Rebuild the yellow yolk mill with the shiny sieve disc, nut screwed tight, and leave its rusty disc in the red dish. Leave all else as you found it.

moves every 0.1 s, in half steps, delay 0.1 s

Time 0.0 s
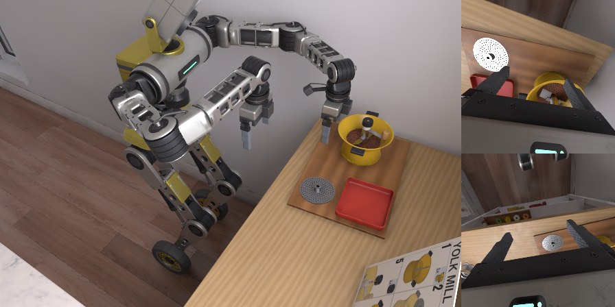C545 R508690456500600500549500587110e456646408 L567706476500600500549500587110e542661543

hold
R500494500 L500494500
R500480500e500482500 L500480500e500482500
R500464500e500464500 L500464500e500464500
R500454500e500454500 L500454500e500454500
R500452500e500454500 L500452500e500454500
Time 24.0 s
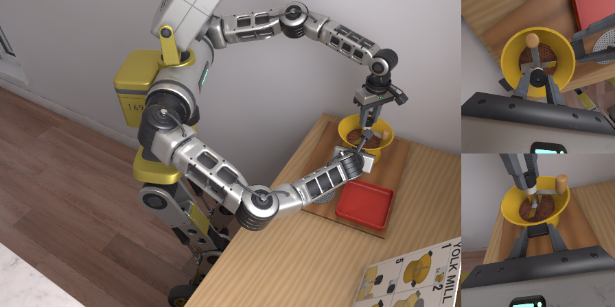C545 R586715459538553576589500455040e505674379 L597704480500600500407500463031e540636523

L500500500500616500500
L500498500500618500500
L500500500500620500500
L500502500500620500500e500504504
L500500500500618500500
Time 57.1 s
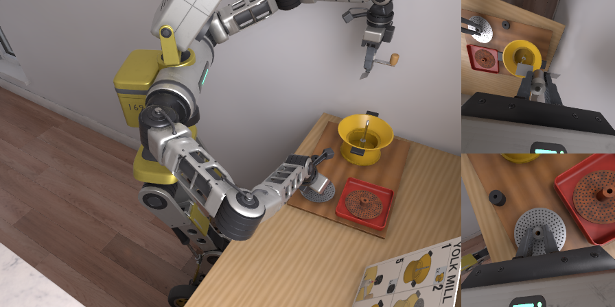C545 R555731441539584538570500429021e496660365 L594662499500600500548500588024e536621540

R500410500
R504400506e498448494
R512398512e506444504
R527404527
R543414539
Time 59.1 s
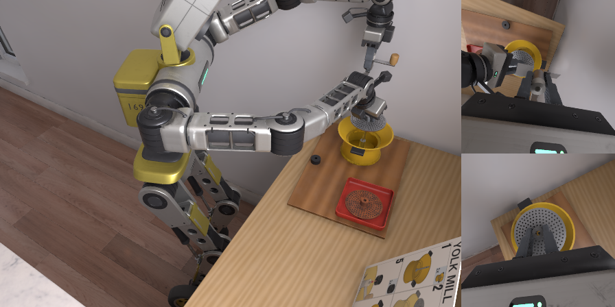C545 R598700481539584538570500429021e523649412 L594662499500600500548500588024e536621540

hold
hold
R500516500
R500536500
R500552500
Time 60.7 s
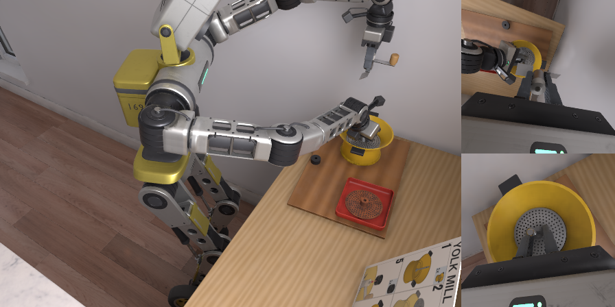C545 R598720481539584538570500429020e522660414 L594662499500600500548500588024e536621540

hold
hold
R500490500
R500476500
R500454500
R500432500
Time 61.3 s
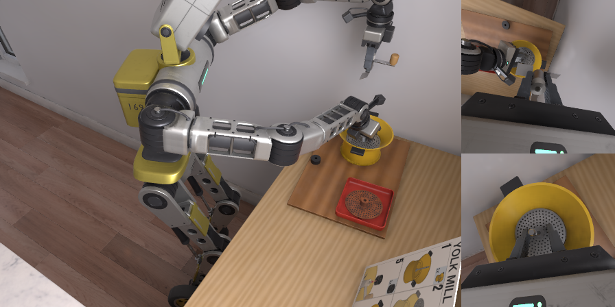C545 R598718481539584538570500429035e522659414 L594662499500600500548500588024e536621540

R500414500
R500406498
R490422482504496498500 L500506494500502500500
R475454453510486492500e484480418 L502520486500508500500e500502496
R464482427514478490527 L505540470500514500500e506516482
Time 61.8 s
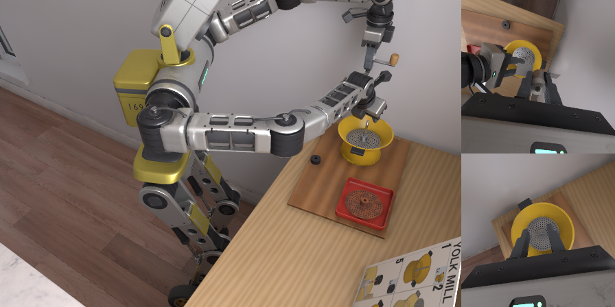C545 R596695479539582541572500431035e521647403 L594663498500600500549500587024e536622539

R460496419516474488500 L505560456500522500500e513530472
R458504421518472486500 L507574448500528500500e515538464
R458508421520470486500 L507580446500530500500e513540462
R461522429522474486500 L507578450500528498500e513538460
R471540445526484485500 L507568456500524498500
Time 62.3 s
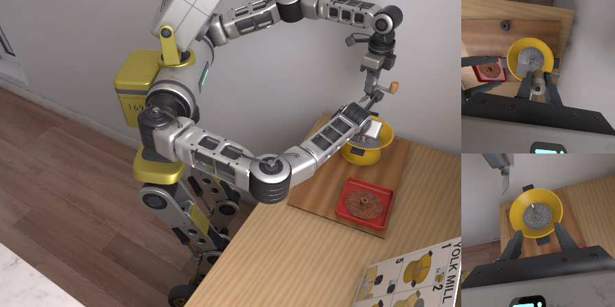C545 R585695457536569563587500450062e507658376 L596682486499600500568500573024e540631529

R481548466524492487500 L505556470500516500500
R492542482520498490500 L502550484498508500500
R498528494514500494500 L502542496
R500514498 L500530500
L500522500
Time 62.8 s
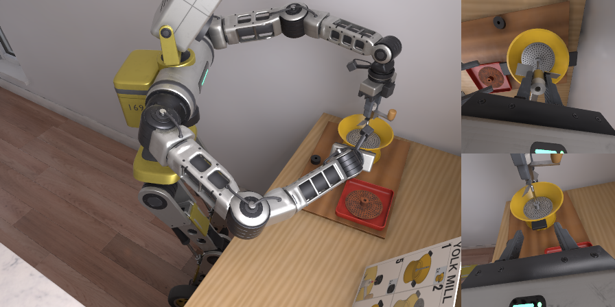C545 R582704450538553576589500455062e499670371 L597695480500600500575500566024e541638526

L500518500
L500514500
hold
hold
hold
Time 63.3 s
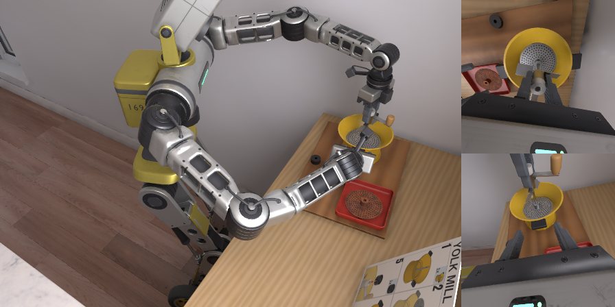C545 R582705450538553576589501455062e499671371 L597700480500600500575500566024e541640526

L500512500
L500526500
L500540500
L500546500
L500544500
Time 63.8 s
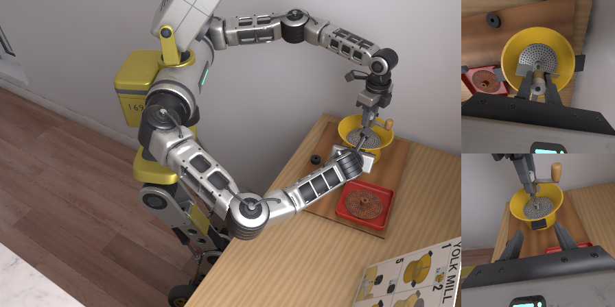C545 R582705450538553576589501455062e499671371 L597705480500600500575500566024e542643526

L500536500
L500526500
L500518500e502502492
L500508500e500496496
R500500500500500498500
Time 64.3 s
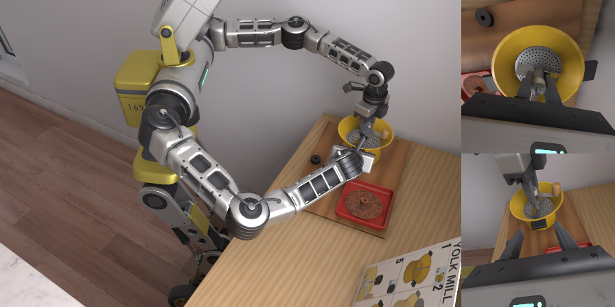C545 R582705450538553576589501455062e499671371 L597714480500600500575500566024e542647526

L500500500
hold
L500500500500500500514
hold
hold
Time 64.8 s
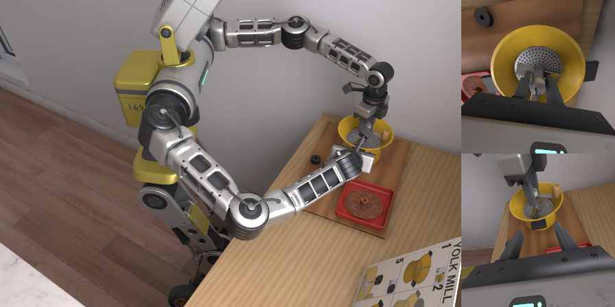C545 R582705450538553576589500455062e499671371 L597714480500600500575500566038e542647526

hold
L500498500
L500484500
L500462500
L500436500
L496422498500498500500
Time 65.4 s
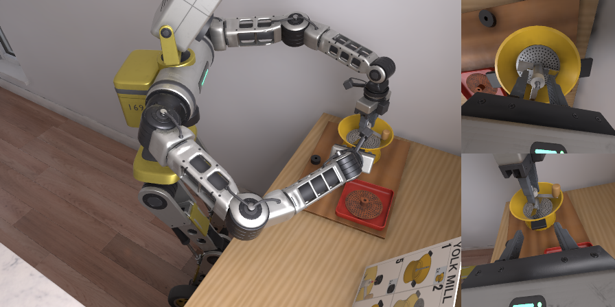C545 R582705450538553576589500455062e499671371 L597706480500600500575500566038e542643526

L472430493502484500500
L444448487502468500508
L420474482500456500500e493458544
L406494480498448502500e491462542
L400502478500444502500e489466532
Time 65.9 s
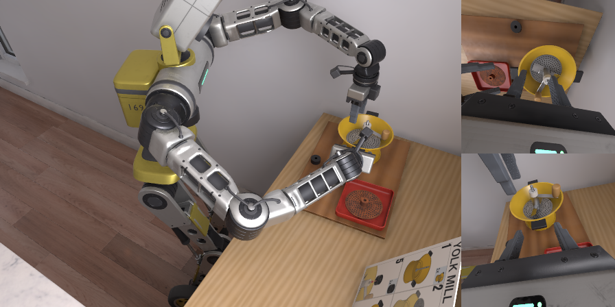C545 R582705450538553576589500455062e499671371 L583695477501600500556499583046e540634533

L400506478500444502500
L406520478500440502500
L418540480500436502500
L448568487500442500500e504510492
L478590494500450500500e508526486
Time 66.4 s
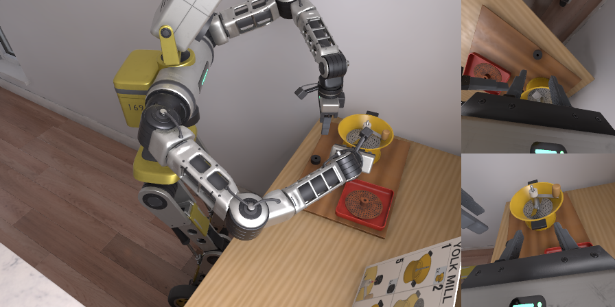C545 R582705450538553576589500455062e499671371 L558703471501600501498499600046e539629538

L494598498498462502500e510538486
L500590500498476502500
L500568500500488500500
L500546500
L500524500
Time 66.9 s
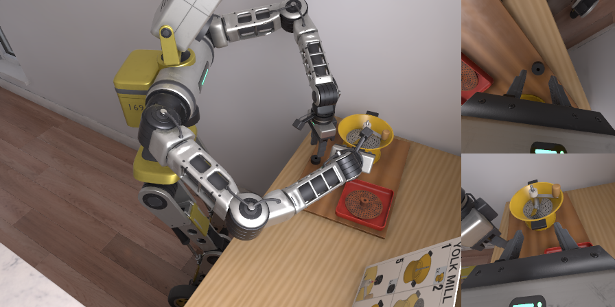C545 R582705450538553576589500455062e499671371 L558724471500600500477500597046e541638534

hold
hold
hold
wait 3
L500512500
L502526500
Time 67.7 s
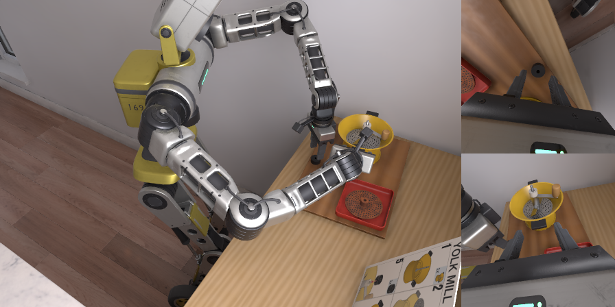C545 R582705450538553576589500455062e499671371 L558726471500600500478500597046e541639534

L500534500
L500534500
L500532502
L500526502
L500514500
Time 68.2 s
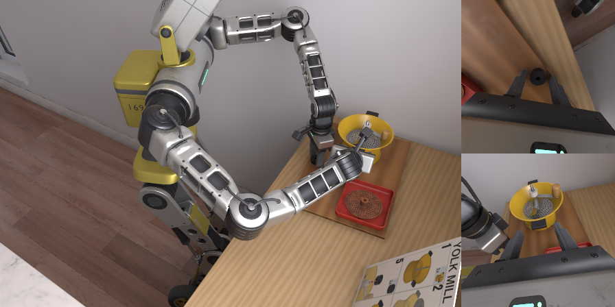C545 R582705450538553576589500455062e499671371 L558734471500600500478500597046e542644532

hold
L500500500
L500500500500500500460
L500500500500500500460
L500500500500500500462
hold
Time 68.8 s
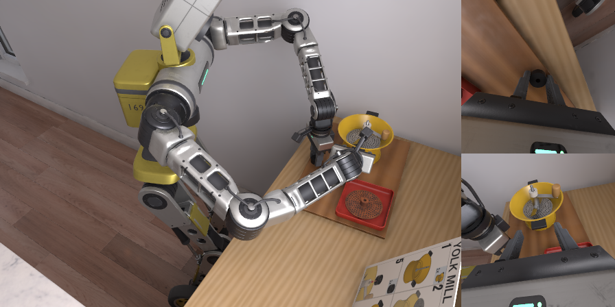C545 R582705450538553576589500455062e499671371 L558735471500600500478500597032e542645532

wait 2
L500482500
L500458500e498472506
L502432500e496456510
L500412500500496500500e492446518
L500400500500474500500e488440518
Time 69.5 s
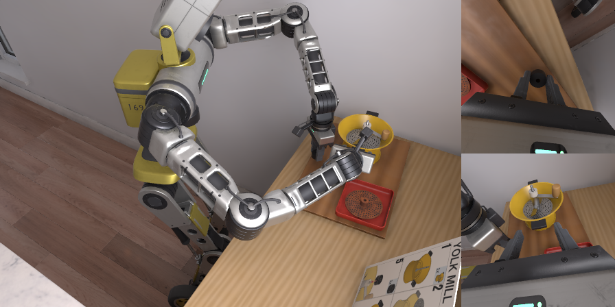C545 R582705450538553576589500455062e499671371 L558724471500600500477500597032e541637535

R500502502 L500396500500448502500e486440514
R504514510 L506394500500428502500
R508528520 L518402504502418500500
R513534526500502500500 L548432511502410500500
R515532528 L576464518500404500500e496488490
